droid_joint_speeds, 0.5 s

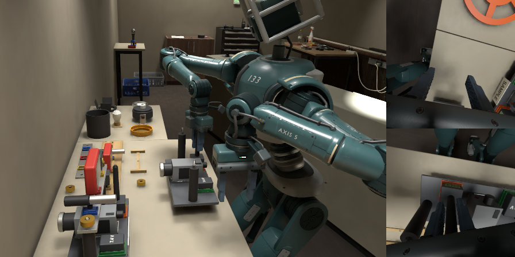R joints 97 31 -100 139 -91 81 -94, 256 -81 134, 0 1 -100, -37 93 1, 22. L joints 112 100 -97 141 99 -103 -47, 249 359 203, 0 1 -100, 100 2 0, 57. Torso joints 404. Base. Camera 480 1034 628, -17 -92 -35, -99 17 4

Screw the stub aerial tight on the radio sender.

[0.02, 0.00, 0.00, 0.01, 0.01, -0.01, -2.06, 0.80, 0.01, 0.00, 0.01, 0.00, 0.01, -0.01, 0.00, 0.48, -0.004, 0.000, 0.000, 0.000]
